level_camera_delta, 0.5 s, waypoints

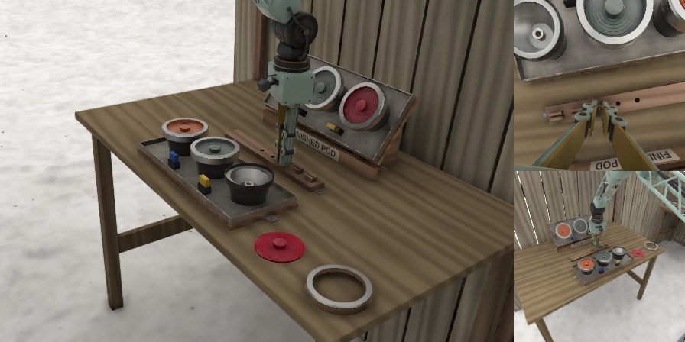R 103 639 1323, 0 100 0, -30 0 95, 11. Base. Camera 679, 2 46 89, 100 -5 0

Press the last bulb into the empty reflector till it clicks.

R500487500500500500489 B499500500
